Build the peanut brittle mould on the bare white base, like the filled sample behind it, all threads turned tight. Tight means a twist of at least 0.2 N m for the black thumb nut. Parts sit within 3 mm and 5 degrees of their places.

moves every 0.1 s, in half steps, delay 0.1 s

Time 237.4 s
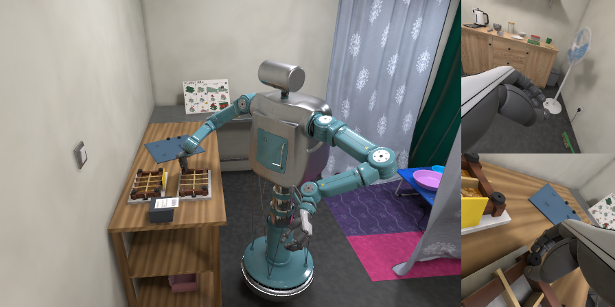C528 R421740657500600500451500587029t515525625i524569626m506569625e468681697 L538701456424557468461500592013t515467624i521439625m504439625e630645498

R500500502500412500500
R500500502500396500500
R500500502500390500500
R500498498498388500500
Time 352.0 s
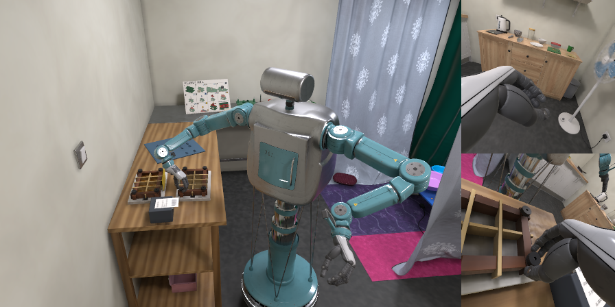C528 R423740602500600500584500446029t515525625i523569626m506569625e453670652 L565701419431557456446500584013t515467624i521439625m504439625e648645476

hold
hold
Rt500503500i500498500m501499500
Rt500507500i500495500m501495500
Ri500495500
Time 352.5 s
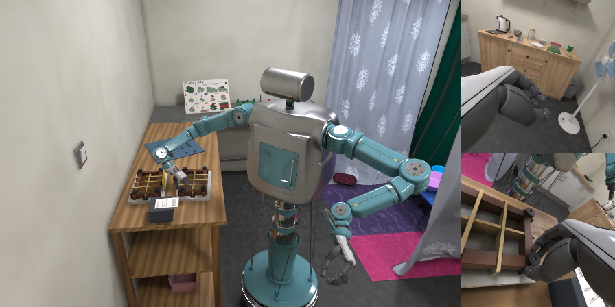C528 R423740602500600500587500450029t515525625i523569626m506569625e452671651 L565701419431557456446500584013t515467624i521439625m504439625e648645476

R500500500500502500500t500506500i500494500m500495500
R502500500500504500500t500500499i500494500m500495500
R502500500500508500500t500503499i500499500m500499500
R500500500500518500500t501512496i499496498m499497498
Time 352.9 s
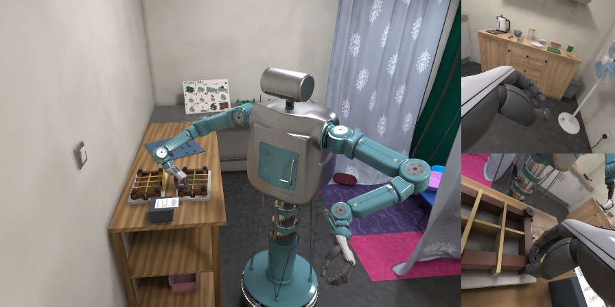C528 R423740602500600500586500449020t515529625i524564626m507564626e453671651 L565701419431557456446500584013t515467624i521439625m504439625e648645476

R500500502500532500500t502521494i499493497m499494497
R500500500500556500500t503526491i498489496m499490495
R502500500500580500500t503524492
R502500499500596500500m500491496
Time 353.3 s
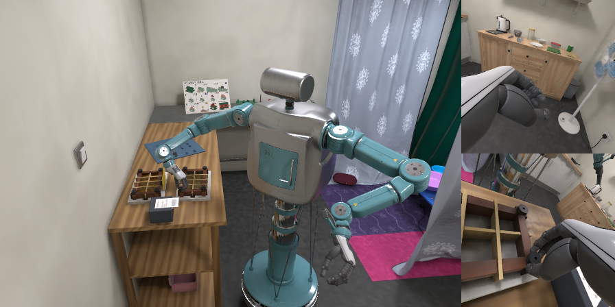C528 R423740603500600500572500430017t514531624i524563625m506563625e455669656 L565701419431557456446500584013t515467624i521439625m504439625e648645476

R502500499500604500500t504523492
R502500500500604500500
R502500500500602500500i499490497
R502500499500598502500e574524535
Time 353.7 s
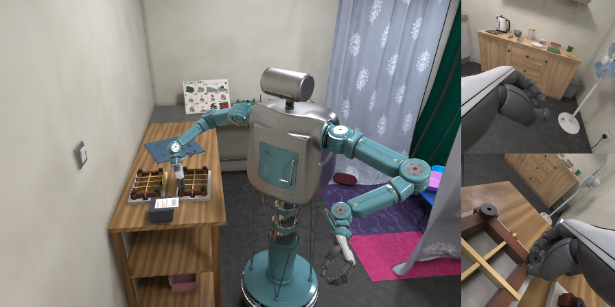C528 R423740603501600501509501400017t514531624i523563625m506563624e467666669 L565701419431557456446500584013t515467624i521439625m504439625e648645476

R504500499500596502500e592564519
R502500499500598502500e598590498
R502500499500604500500
R501500496500608502500e594620439
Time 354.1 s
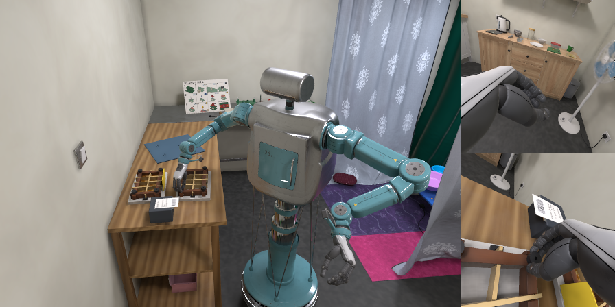C528 R423740603501600501444501417017t514532624i524563625m506564625e483675674 L565701419431557456446500584013t515467624i521439625m504439625e648645476

R501500496500614502500
R501500496500616500500
R499500496502618500500
R499500496502614500500
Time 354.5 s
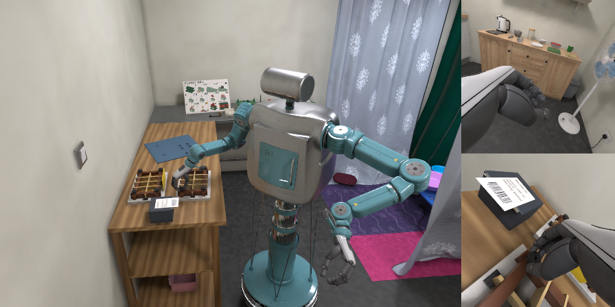C528 R423740603501600499402500482017t514532624i524564625m507564625e500699658 L565701419431557456446500584013t515467624i521439625m504439625e648645476

R499498496502596500500
R499498496502574500500
R499500496502542500500t505522492i497489496m499490496
hold
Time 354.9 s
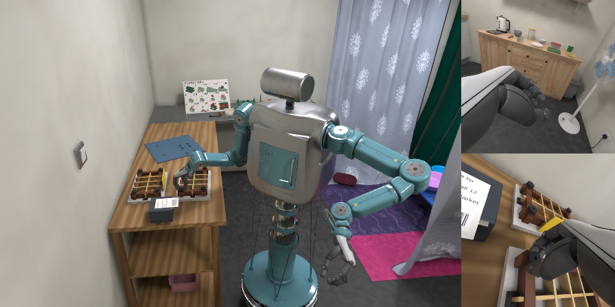C528 R423740602500600499412500548017t514531624i524563625m507564625e502711634 L565701419431557456446500584013t515467624i521439625m504439625e648645476

R500498498500502498500
hold
hold
Rt501511497i499494498m500495498
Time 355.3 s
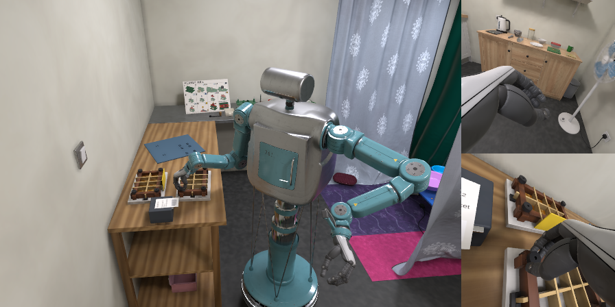C528 R423740602500600500416501554017t516532624i523564625m506563624e501712631 L565701419431557456446500584013t515467624i521439625m504439625e648645476

Rt499500500i500499500m501500500
R499500498500498500500t500499500i500501500m500501500e496498507
R499500498500494500500t500498500i500501500m500502500
R500500498500482500500t500498500i500502500m500502500
R500500500500464500500t500498500i500503500m500503500
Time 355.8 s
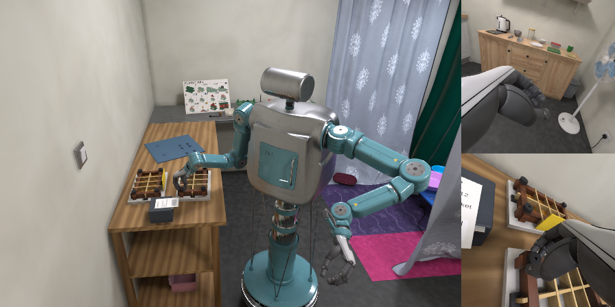C528 R423740602500600500414500551022t515529625i523566625m506566625e501711632 L565701419431557456446500584013t515467624i521439625m504439625e648645476

R500500502500436500500t500497500i500504500m500504500
R500500502500412500500i500502500e501452610
R501500502500396500500t500497500m500501500
R501500502498388500500
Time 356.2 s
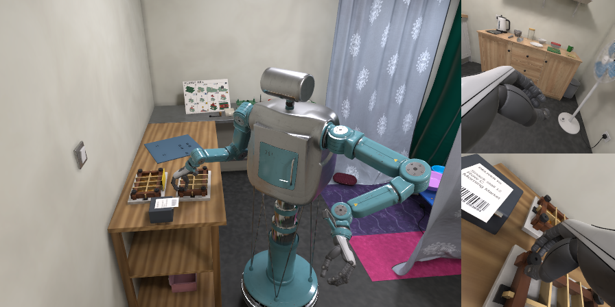C528 R423740602500600501400500504028t515526625i523569625m506570625e502706646 L565701419431557456446500584013t515467624i521439625m504439625e648645476

R500500502498386500500
R500500502498388500500
R500500502498396500500
R498498501498404500500e404386538
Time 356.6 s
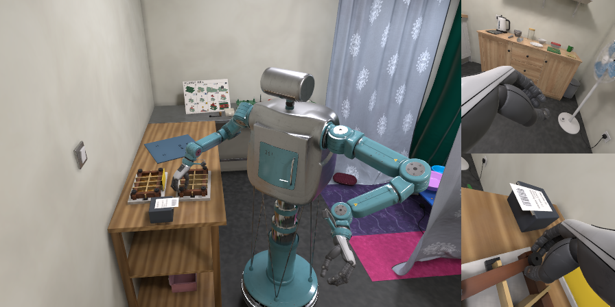C528 R424740602500600501428501431029t515525625i523569625m506569625e491685670 L565701419431557456446500584013t515467624i521439625m504439625e648645476

R496498501498408500500
R496500501498410500500e428456484
R498500500498408500500
R499498498498400500500
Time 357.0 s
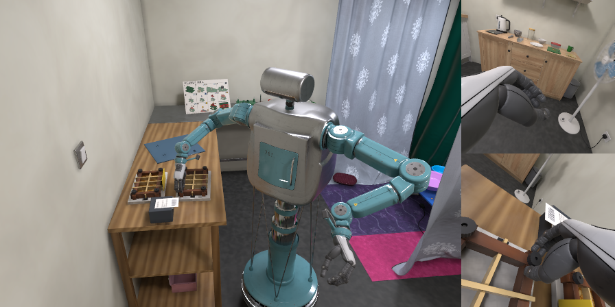C528 R423740603500600501484501401029t515525625i523569625m506569625e474667673 L565701419431557456446500584013t515467624i521439625m504439625e648645476

R499498498498392500500
R498498500500390500500
R498498500500394500500
R500498500500408500500
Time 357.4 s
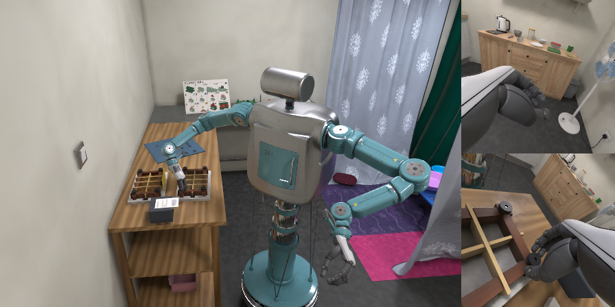C528 R423740602500600500556500417029t515525625i523569625m506569625e460667662 L565701419431557456446500584013t515467624i521439625m504439625e648645476

R500498500500426500500i501500500
R500500500500454500500
hold
R500500498500496500500
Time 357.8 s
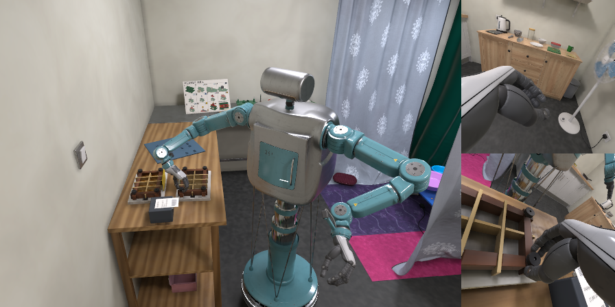C528 R423740603500600500587500450029t515525625i524569625m506569625e452670652 L565701419431557456446500584013t515467624i521439625m504439625e648645476

R500500498
hold
Rt500505500i500495500m500496500
Rm500491500
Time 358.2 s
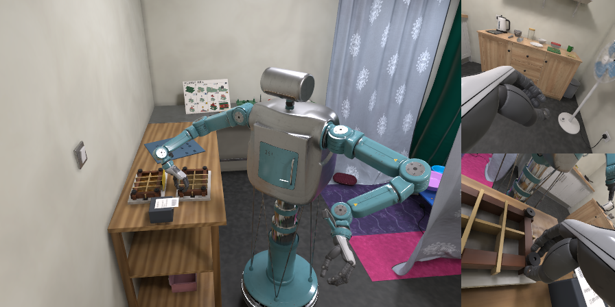C528 R423740602500600500587500451029t515525625i524569625m506569625e452670651 L565701419431557456446500584013t515467624i521439625m504439625e648645476

R500500500500502500500t500505500i500494500m500491500
Rt499500500i500494500m500496500
R500500500500502500500i500494500m500501500
R500502500500504500500t501511497i499496498m500496498
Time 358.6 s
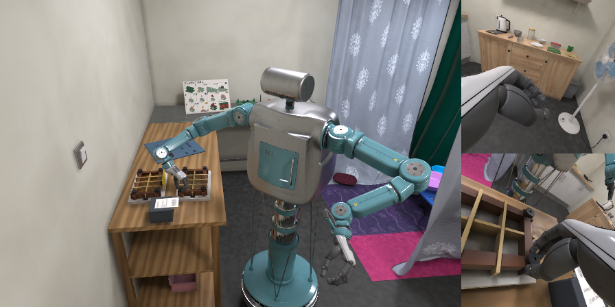C528 R423740602500600500587500450020t515527625i524563626m506562626e452670651 L565701419431557456446500584013t515467624i521439625m504439625e648645476

R500502502500512500500t502523493i498492497m500490496
R500500502500522500500t502524492i498491496
R500500500500538500500i498490497m500490496
R500500500500562500500t503521493m499489496
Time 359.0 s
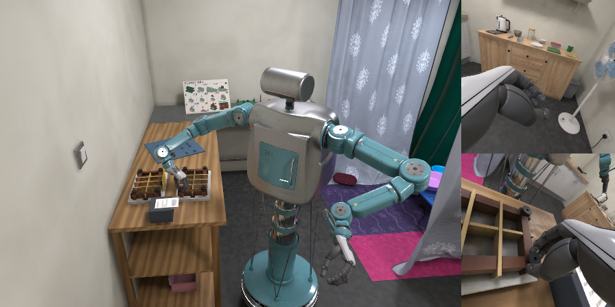C528 R423740602500600500582500443017t515530624i524562625m506562625e453670653 L565701419431557456446500584013t515467624i521439625m504439625e648645476

R502500500500584500500
R502500500500598500500
R502500500500602500500t504524491i498489496m500488495
R502500500500600500500t504527489i498488495m500488494
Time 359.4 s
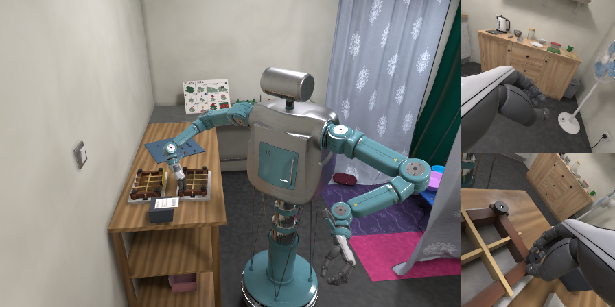C528 R423740602500600500540500409017t515530624i524562625m505561625e460665664 L565701419431557456446500584013t515467624i521439625m504439625e648645476

R502502500500598500500t505530487i497486494m500486493
R504502501500594500500t505530488i497486495e568522533
R504500499500592500500e584560519
R504500499500594500500e594592497
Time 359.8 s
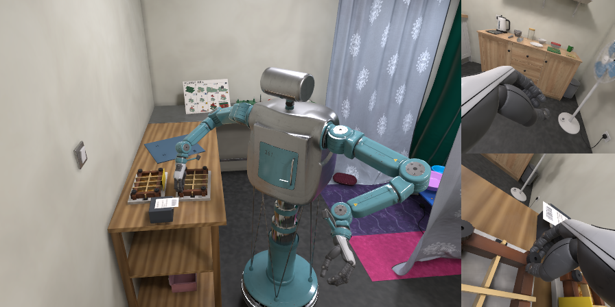C528 R423740603500600500465500406016t515531624i524562625m506562625e473665674 L565701419431557456446500584013t515467624i521439625m504439625e648645476

R502500499500600500500
R503500497500604500500
R503500497502608500500
R503500497502610500500
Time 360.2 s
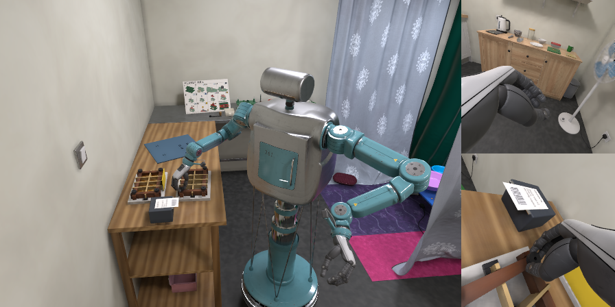C528 R423740603500600500412500452016t515531624i524563625m506562625e492686670 L565701419431557456446500584013t515467624i521439625m504439625e648645476

R501500496502610500500
R501500496500602500500
R501500494500586498500
R501500496502568499500
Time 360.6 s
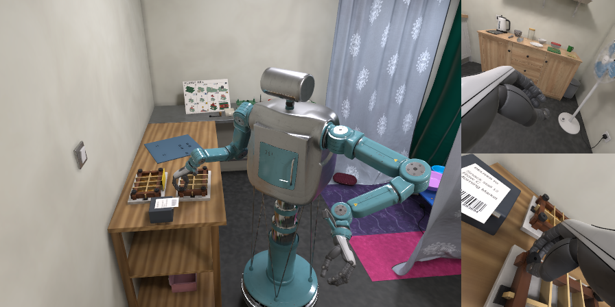C528 R423740602500600499403500524016t514531624i524562625m506562625e501705647 L565701419431557456446500584013t515467624i521439625m504439625e648645476

R501500496502552499500
R503498497502534499500t509529488m499483492
R502500499500516500500
hold
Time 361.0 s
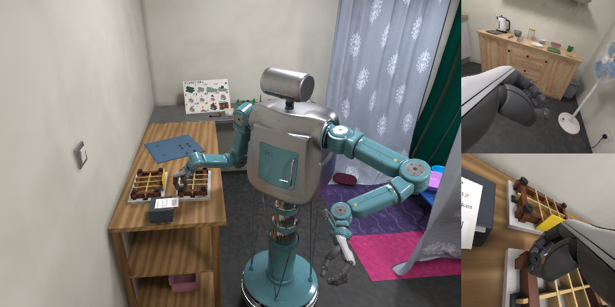C528 R423740602500600500415500552016t510532624i524562625m507564625e500711633 L565701419431557456446500584013t515467624i521439625m504439625e648645476

Rt512529488
hold
R502498499500502498500
R502498499500510498500
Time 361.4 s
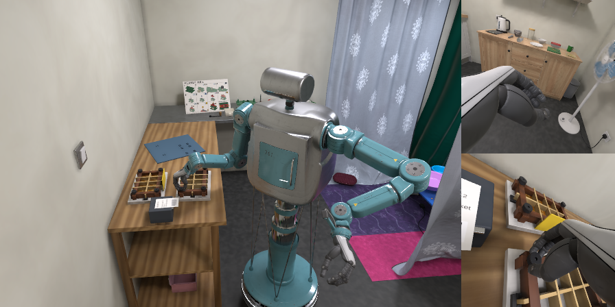C528 R423740602499600500416500554016t511531624i524562625m507564625e501711633 L565701419431557456446500584013t515467624i521439625m504439625e648645476

R502500499500518498500t513529488m499482492
R502500499500520498500
R502500499500516500500
hold
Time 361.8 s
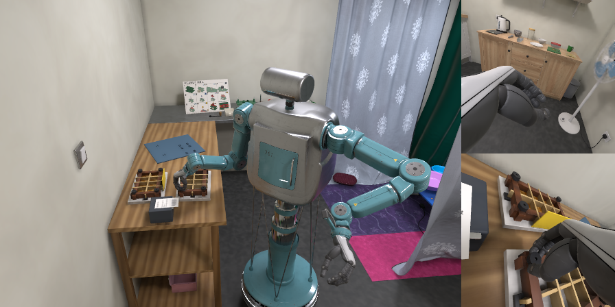C528 R423740602500600500422500562016t512531624i524562625m507564625e500712629 L565701419431557456446500584013t515467624i521439625m504439625e648645476

hold
Rt511523492i498489496m498486494
Rt504508498i499496499m499495498
Rt500499500i500501500m500501500
Rt500499500i499502500m501501500
Rt501498500i499502500m501501500
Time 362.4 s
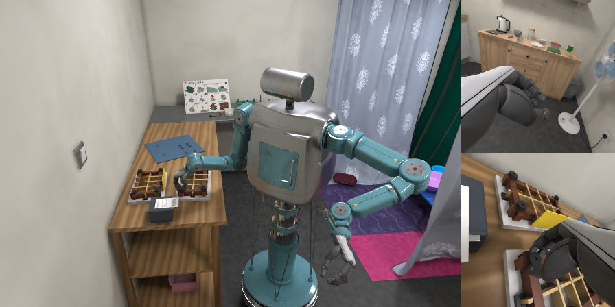C528 R423740602500600500423500564019t511530624i525563625m507565626e500712628 L565701419431557456446500584013t515467624i521439625m504439625e648645476

R502498500t501498500i499502500m500501500
R500488500t501494500i500505500m500504499
R500472500t502492500i500509499m499508499
R500452500t503494500i499508499m499507499e477496500
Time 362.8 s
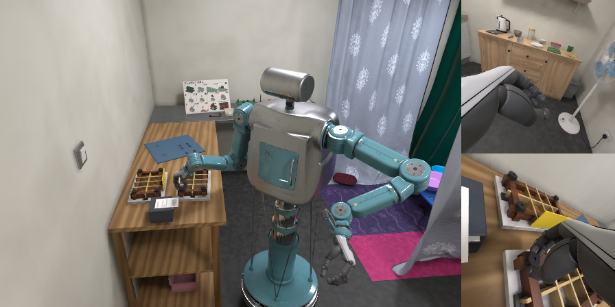C528 R423738602500600500423500564027t512526624i524567625m507568625e499712628 L565701419431557456446500584013t515467624i521439625m504439625e648645476

R500438500i499504500m499503500e469494499
R498428500e467496485
R498424500e473502460
R499428498i500499500m500499500e489508421
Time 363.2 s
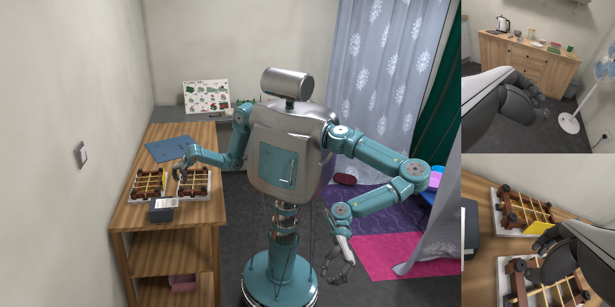C528 R423725602500600500423500564036t514522624i524573625m506573625e494711627 L565701419431557456446500584013t515467624i521439625m504439625e648645476

R500438498e501508399
R502456500e501502414
R502470500e498498442
R500486502e497498470
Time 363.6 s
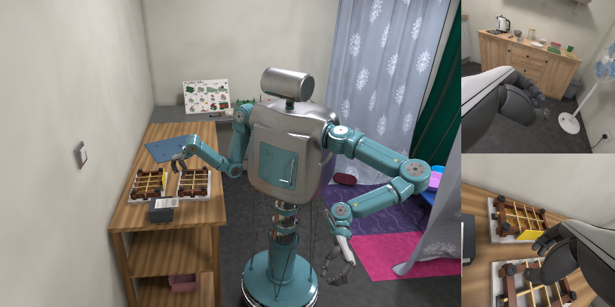C528 R423714602500600500423500564036t515522624i524572625m506572625e493713610 L565701419431557456446500584013t515467624i521439625m504439625e648645476

Re499498489
hold
R500500500
hold
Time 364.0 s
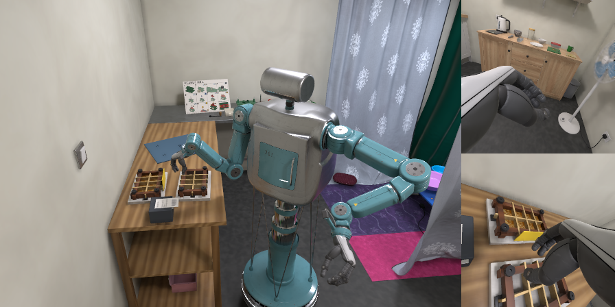C528 R423713602500600500423500564036t515522624i524572625m506572625e493712606 L565701419431557456446500584013t515467624i521439625m504439625e648645476

hold
hold
hold
hold
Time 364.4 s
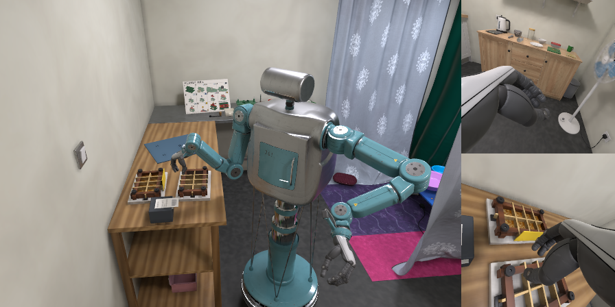C528 R423713602500600500423500564036t515522624i524572625m506572625e493712606 L565701419431557456446500584013t515467624i521439625m504439625e648645476

hold
hold
hold
hold
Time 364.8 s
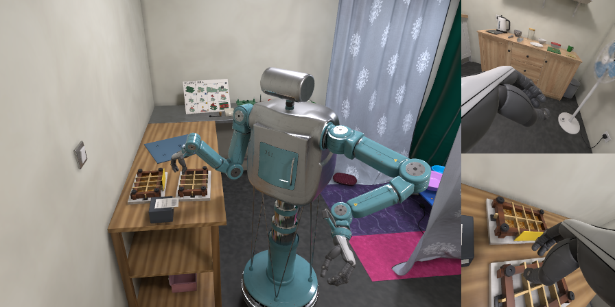C528 R423713602500600500423500564036t515522624i524572625m506572625e493712606 L565701419431557456446500584013t515467624i521439625m504439625e648645476

done
